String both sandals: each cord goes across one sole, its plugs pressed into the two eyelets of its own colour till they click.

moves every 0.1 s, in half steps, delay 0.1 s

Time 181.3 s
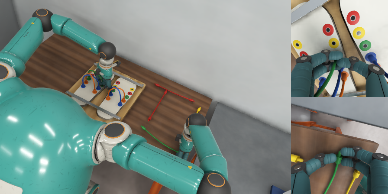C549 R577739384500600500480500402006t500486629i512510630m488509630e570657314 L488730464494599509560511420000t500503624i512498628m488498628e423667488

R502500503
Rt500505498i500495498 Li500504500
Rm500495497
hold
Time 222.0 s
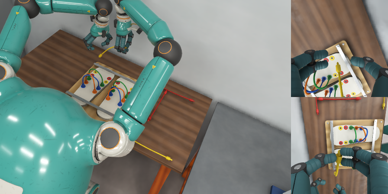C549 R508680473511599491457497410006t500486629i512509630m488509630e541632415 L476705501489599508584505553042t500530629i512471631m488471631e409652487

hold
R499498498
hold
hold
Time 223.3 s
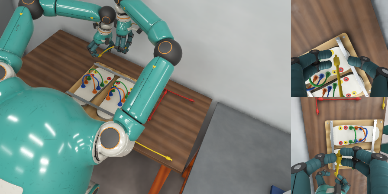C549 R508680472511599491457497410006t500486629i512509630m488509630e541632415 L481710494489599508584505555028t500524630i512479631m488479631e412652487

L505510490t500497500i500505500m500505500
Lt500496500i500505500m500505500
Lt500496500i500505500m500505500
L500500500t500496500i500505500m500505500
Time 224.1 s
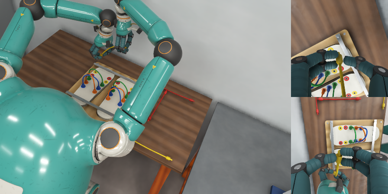C549 R508680472511599491457497410006t500486629i512509630m488509630e541632415 L482712493489599507583505555008t500516630i512490631m488490631e413654487

Lt500498500m500505500
Lt500498498i500502498m500502499
Lt500495496i500503496m500503497
R497504499 L499502498498504501500t500493495i500505496m500504496
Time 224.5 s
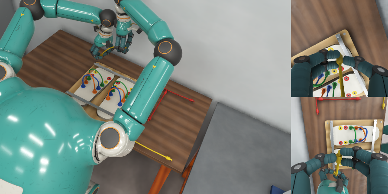C549 R508680472511599491457497410006t500486629i512509630m488509630e541632415 L482712493489599507583505555004t500514630i512493631m488493631e413654487

R490520495504502502500 L495506496490522499500
R480538491507504508500 L491512493482542497500t500494497i500506497m500505498
R469556488509506511500 L488518491475558494500
R463568485509508511500t500505498 L487522489473566493500
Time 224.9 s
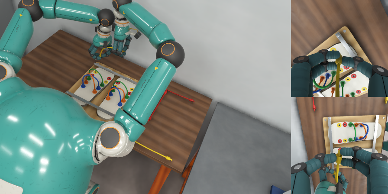C549 R505685471508600495455499411006t500486629i512509630m488509630e544633414 L481714491492600500593508535001t500512628i512493630m488494630e411656488

R465566484509508511500 L485530486473566490500i500507497
R468558486509506511500 L483540480474562488500
R476544491508504509500 L487542478479548489500
R483532491504504507500 L491538482488530491500
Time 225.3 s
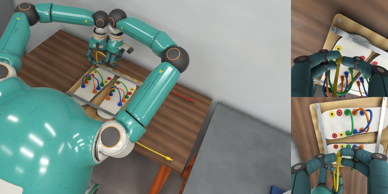C549 R497699468500600501451501413006t500486629i512509630m488509630e549637414 L477721487496599484599502487001t500512628i512493631m488494630e406664490

R492516495 L494524490495514496500
R497506499
hold
R500500500
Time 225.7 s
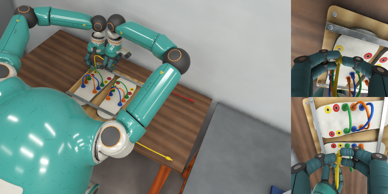C549 R496702468497600502450501414006t500486629i512509630m488509630e550639414 L476725485497598481597499478001t500512628i512493631m488494630e404668491

L500502500
L501514502501502506500
L501526502503502510500t500495498i500507495
L501524497502500508500
L499516494e504500500
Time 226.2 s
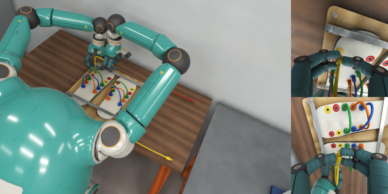C549 R496702468497600502450501414006t500486629i512509630m488509630e550639414 L476728486493598482597502477001t500512628i512494631m488494630e406669491

L499512494e504496500
Re496492498 L501508497
L501510502
L501514502
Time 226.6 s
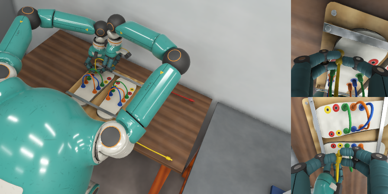C549 R496702468497600502449501414006t500486630i512509630m488509630e550637413 L476731485492598482597504477001t500512628i512494630m488495630e407668491

hold
Lt500494498i500505498m500504498
hold
hold
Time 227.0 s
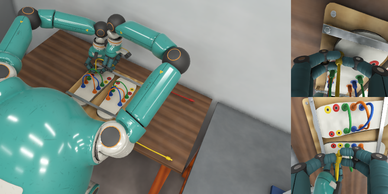C549 R496702468497600502450501414006t500486630i512509630m488509630e550638414 L476732485492598482597504477000t500512628i512494629m488495630e407669491

Lt500495498i500504498m500503498
Lt500499500i500499500m500498500
Lt500503502i500494501m500492501
Lt500505502i500492501m500491501
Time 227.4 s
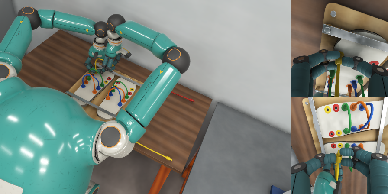C549 R496702467497600502450501414006t500486630i512509630m488509630e550638414 L477732485492598482597504477001t500511628i512493630m488494630e407669491

Li500492501m500492501
Li500494501
Lm500499500
Li500497501
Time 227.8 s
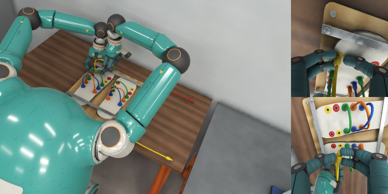C549 R496702468497600502450501414006t500486630i512509630m488509630e550638414 L476733485492598482597504477013t500516630i512485630m488485631e407669491

L500498500502500499500
L500490500505500497500
L499480503515500493500i500500501
L499468503528500488500i500502500
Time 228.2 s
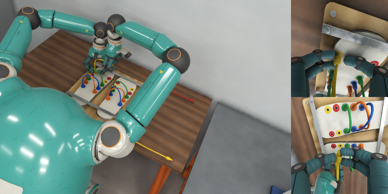C549 R496702468497600502450501414006t500486630i512509630m488509630e550638414 L476732485493598484597504477015t500516630i512483631m488485631e406668491

L498470501527500486500
L500484500514500492500
hold
hold
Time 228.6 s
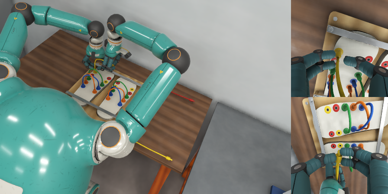C549 R496702467497600502450501414006t500486630i512509630m488509630e550638414 L476726486500600500597500477014t500516630i512485631m488485631e402664490

hold
L496500500503500512500t500495500i500505500m500505500
L496500500506500522500
L499500498505500516500t500495500i500505500m500505500
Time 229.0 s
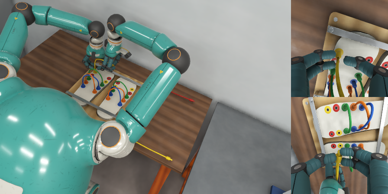C549 R496702468498600502450501414006t500486630i512509630m488509630e550638414 L476727486497600501597503478012t500515630i512486631m488486631e404664490

Lt500496500i500505500m500505500
L498500501t500497500i500505500m500505500
Lt500496500i500505500m500505500
Lt500496500i500505500m500505500
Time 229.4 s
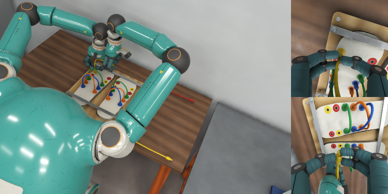C549 R496702468498600502450501414006t500486630i512509630m488509630e550638414 L476726486490599503597511478000t500510630i512492631m488492631e407663490

Lt500496500i500505500m500505500
L500508500t500495500i500505500m500505500
L500516500t500495499
L504522500t500499499i500502499m500502499
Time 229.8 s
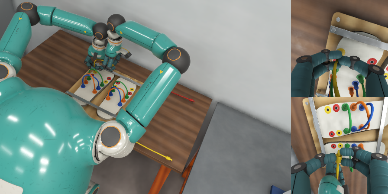C549 R496702468497600502450501414006t500486630i512509630m488509630e550638414 L476727486490599503597510478000t500506630i512497632m488497632e407663490

L504530500t500498499i500504498m500504498
L503538501t500497499i500505497m500505497
L500540500t500495498i500506496m500506496
Rt500506496m500495498 L498534501i500506497m500506497
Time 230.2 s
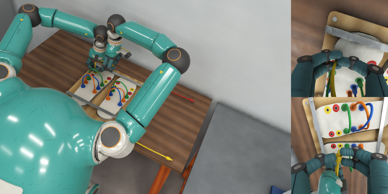C549 R496702467498600502450501414006t500486630i512509630m488509630e550638414 L477730485490599503597510478000t500504627i512498630m488498630e409665490

hold
L496530500m500505499
hold
L496528500t500497500i500505499
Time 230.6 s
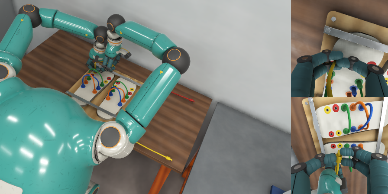C549 R496702467498600502450501414006t500486629i512509630m488509631e550638414 L478730485491600503597510478000t500503625i512499628m488499628e409665490

L497516502t500503503i500498501m500498501
L497502502498500501500t500514505i500486502m500486502
L494490501497500490500t500521506i500483502m500483502
L491482501495502480500t500520505i500481502m500481502
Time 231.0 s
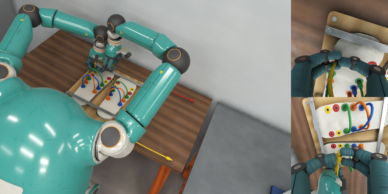C549 R496702468497600502450501414006t500486629i512509630m488509631e550638414 L477730486491600502597509478001t500510628i512492629m488492629e409665490

L493476500495500484500i500487501m500487501
R502500503500496500500 L498474504t500504500
R518506517499478498500 L507472524500500500500
R532512534499458498500 L511466542t500500499
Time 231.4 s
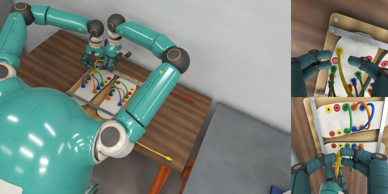C549 R496702468498600502453501412006t500486629i512509630m488509631e550638414 L476725487500600500597500477031t500525630i512477631m488477631e402664490

R540518546497442499500 L512442547
R538526552497434502500 L507418543500506500500
R520538556498434513500 L490422534500526500500
R498552555498436524500 L473444528500546500500e480472494
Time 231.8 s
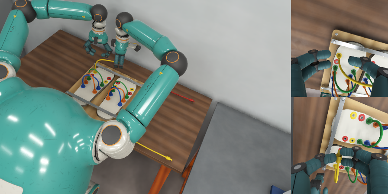C549 R504707479496600500494499400006t500486629i512509630m488509631e550645418 L478710496500600500596500473032t500525630i512476631m488476631e404660489

R483560553500442531500 L464472526500552500500e470488497
R475560548501452532500 L468492521500548500500e472504500
R478550537502462527500 L474502515501538502500e482506501
R483536526502472520500 L483502510501528502500e486500499
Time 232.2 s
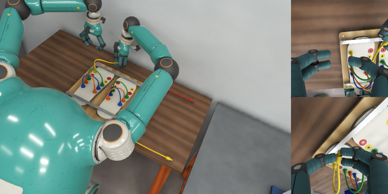C549 R500719490476597494534502406006t500486629i512509630m488509631e547660425 L471705501500600500580500440032t500525630i512476631m488476631e398657489

R492518514502486511500 L490500503500516500500
R498506504502496503500
L500500500
hold
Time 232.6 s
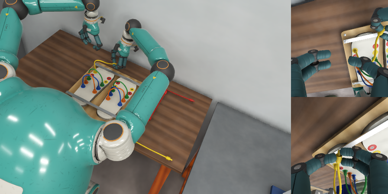C549 R498722492470595492543506410006t500486629i512509630m488509631e545666428 L469705502500600500574500433032t500525630i512476631m488476631e396657489

Rt500504498i500496498 Lt500504500i500496500m500496500
R500500500500498500500t500501499i500499499m500498499 Lt500505500i500495500m500495500
R500498500500496500500t500499500i500501500m500501500
R498498501500496500500t500498500i500502500m500502500
